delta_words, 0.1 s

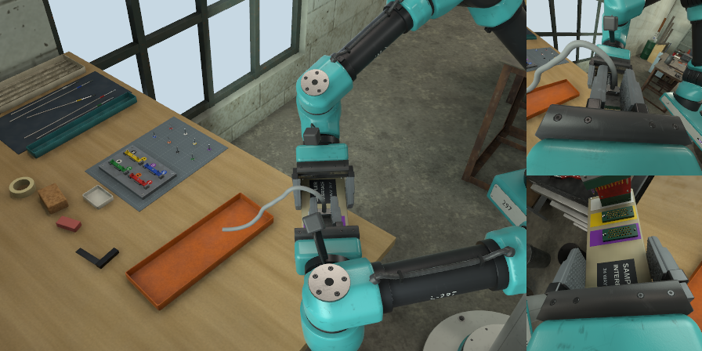R 113 679 651, 2 52 -85, -100 9 4, 84. L 98 593 550, 2 -11 99, 99 -10 -3, 21. Camera 1720, 0 69 73, 100 0 0

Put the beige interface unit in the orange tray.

R right 2 up 2 away 3 tipnear 1 close 10 L right 1 down 16 away 4 close 9
